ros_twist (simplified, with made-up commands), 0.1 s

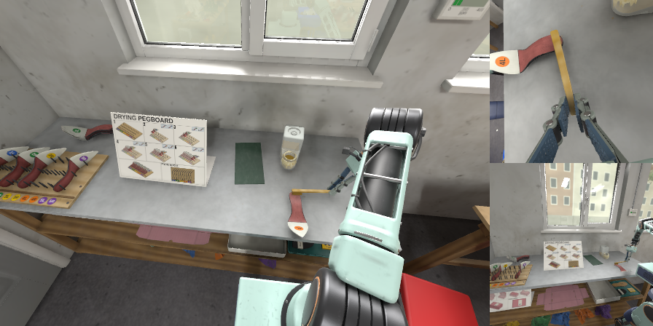R 513 -185 43, -23 45 -86, 97 4 -23, 13. Base. Head 6 49. Camera -2 143 762, 66 7 -75, 10 -99 0

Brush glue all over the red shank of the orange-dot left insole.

twist: {linear: {x: 0.007, y: 0.003, z: 0.015}, angular: {x: -0.03, y: -0.15, z: 0.02}}
gripper: {position: 0.009}
cmd_vel: {linear: {x: 0.000, y: 0.000}, angular: {z: 0.00}}
head: {pan: 0.00, tilt: 0.00}
